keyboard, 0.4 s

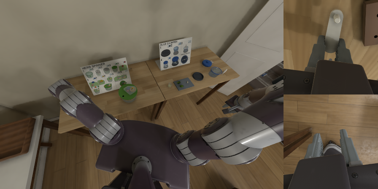R 546 555 226, 29 94 18, 54 -1 -84, 34. L -565 833 370, -8 100 -3, 32 0 -95, 23. Base. Camera 871, 0 86 51, 100 0 0

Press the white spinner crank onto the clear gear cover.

R> d1 L> d66 r44 w23 i2 q1 j1 x23
